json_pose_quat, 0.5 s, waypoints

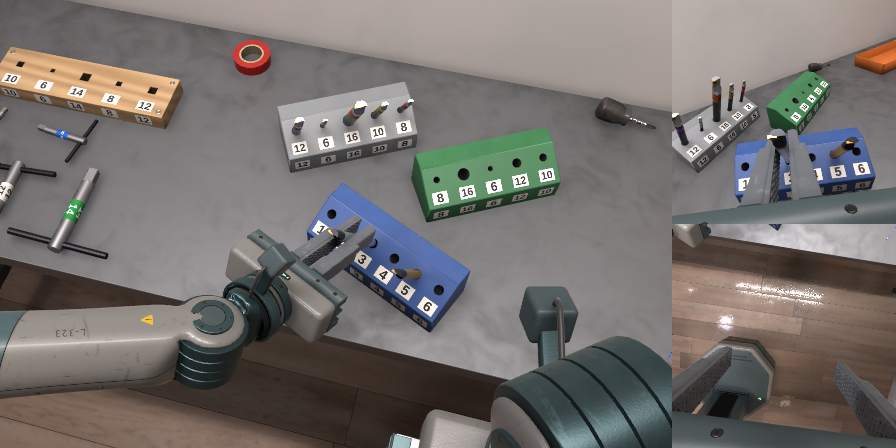R 532 -284 320, 0 0 -100, 0 -100 0, 128. L 843 -115 134, 82 -39 -42, -43 -90 0, 11. Camera 448 -198 870, 47 13 -87, 25 -97 -1
{"right": {"position": [0.532, -0.284, 0.320], "rotation": [0.001, -1.000, 0.000, 0.001], "gripper": 0.128}, "left": {"position": [0.843, -0.115, 0.134], "rotation": [0.119, 0.823, -0.184, 0.523], "gripper": 0.011}}

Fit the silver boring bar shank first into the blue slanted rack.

{"right": {"position": [0.532, -0.283, 0.320], "rotation": [0.000, -1.000, 0.000, 0.000]}, "left": {"position": [0.847, -0.118, 0.124], "rotation": [0.117, 0.825, -0.182, 0.522], "gripper": 0.000}}
